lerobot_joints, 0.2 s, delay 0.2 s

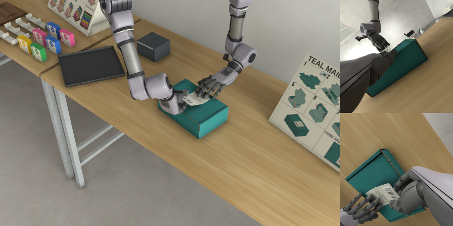R joints -50 4 91 -144 66 -142, -63 -60 930, -50 81 -31, 16 -26 -95, 15, tips 15 31 124, 22 63 125, 5 60 124, -11 40 66, -27 37 59. L joints -42 3 40 -72 63 -2, -120 98 844, 11 -39 -92, -25 88 -40, 29, tips 56 -104 74, 30 -143 97, 5 -153 102, -20 -145 98, -44 -122 86. Torso joints 742. Base. Camera 963 -627 1915, -67 33 -67, 44 90 0
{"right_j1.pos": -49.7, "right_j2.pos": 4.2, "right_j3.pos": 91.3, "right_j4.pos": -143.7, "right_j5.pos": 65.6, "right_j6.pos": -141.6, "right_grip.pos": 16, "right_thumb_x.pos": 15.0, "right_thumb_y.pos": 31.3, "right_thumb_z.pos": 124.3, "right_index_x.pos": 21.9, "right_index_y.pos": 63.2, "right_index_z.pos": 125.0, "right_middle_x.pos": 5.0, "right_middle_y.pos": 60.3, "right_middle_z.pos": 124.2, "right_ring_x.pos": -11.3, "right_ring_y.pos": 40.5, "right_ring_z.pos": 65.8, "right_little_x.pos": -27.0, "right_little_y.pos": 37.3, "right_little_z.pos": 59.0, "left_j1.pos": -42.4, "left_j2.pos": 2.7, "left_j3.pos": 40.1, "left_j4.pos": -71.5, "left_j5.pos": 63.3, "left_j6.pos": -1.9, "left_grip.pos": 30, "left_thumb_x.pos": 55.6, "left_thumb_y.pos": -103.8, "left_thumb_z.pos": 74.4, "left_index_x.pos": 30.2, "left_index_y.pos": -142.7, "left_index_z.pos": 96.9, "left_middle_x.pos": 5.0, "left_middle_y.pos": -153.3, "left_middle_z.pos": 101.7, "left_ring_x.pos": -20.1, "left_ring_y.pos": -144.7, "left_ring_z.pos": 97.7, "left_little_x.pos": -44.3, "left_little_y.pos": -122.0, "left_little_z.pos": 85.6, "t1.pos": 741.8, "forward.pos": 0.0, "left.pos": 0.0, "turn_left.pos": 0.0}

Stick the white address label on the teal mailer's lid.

{"right_j1.pos": -49.4, "right_j2.pos": 6.0, "right_j3.pos": 91.0, "right_j4.pos": -141.7, "right_j5.pos": 65.6, "right_j6.pos": -141.5, "right_grip.pos": 22, "right_thumb_x.pos": 15.1, "right_thumb_y.pos": 31.6, "right_thumb_z.pos": 124.3, "right_index_x.pos": 22.2, "right_index_y.pos": 63.5, "right_index_z.pos": 125.1, "right_middle_x.pos": 5.0, "right_middle_y.pos": 71.2, "right_middle_z.pos": 127.1, "right_ring_x.pos": -11.5, "right_ring_y.pos": 40.5, "right_ring_z.pos": 65.1, "right_little_x.pos": -27.4, "right_little_y.pos": 37.3, "right_little_z.pos": 58.5, "left_j1.pos": -42.8, "left_j2.pos": 2.6, "left_j3.pos": 41.0, "left_j4.pos": -72.0, "left_j5.pos": 61.5, "left_j6.pos": -1.3, "left_grip.pos": 15, "left_thumb_x.pos": 55.7, "left_thumb_y.pos": -103.6, "left_thumb_z.pos": 74.2, "left_index_x.pos": 29.3, "left_index_y.pos": -138.2, "left_index_z.pos": 101.7, "left_middle_x.pos": 5.0, "left_middle_y.pos": -148.4, "left_middle_z.pos": 106.9, "left_ring_x.pos": -20.1, "left_ring_y.pos": -141.7, "left_ring_z.pos": 101.0, "left_little_x.pos": -44.1, "left_little_y.pos": -121.3, "left_little_z.pos": 84.9, "t1.pos": 741.1, "forward.pos": 0.0, "left.pos": 0.0, "turn_left.pos": 0.0}
